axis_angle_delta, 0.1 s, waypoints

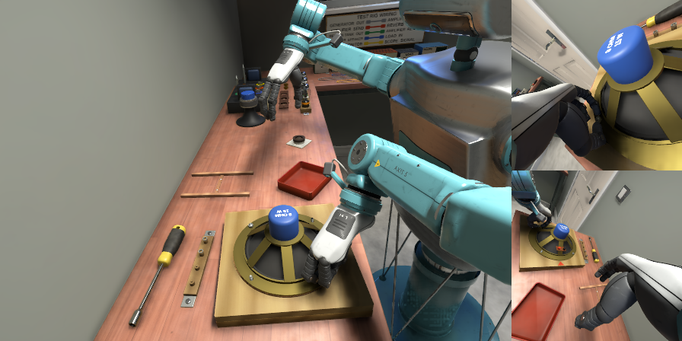R 459 -136 1063, 0 0 -100, 83 56 0, 81, tips 15 -1 124, 21 94 126, 4 95 126. L 456 218 876, 0 0 -100, -76 -65 0, 4, tips 13 -33 106, 23 -60 108, 7 -44 74. Base. Camera 575 529 1310, -3 -85 -53, -99 10 -10

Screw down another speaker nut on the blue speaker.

right position: 0.0 0.1 0.0; rotation: 0.99 0.05 -0.14 0.2; gripper: 8.1; thumb: 0.0 0.0 0.0; index: 0.0 0.0 0.0; middle: 0.0 0.1 0.0
left position: 0.0 0.1 0.0; rotation: 0.08 -0.03 -1.00 0.9; gripper: 0.2; thumb: 0.6 -0.2 0.0; index: -0.4 0.3 -0.1; middle: 0.0 0.0 0.0
base: 0.0 0.0 0.0
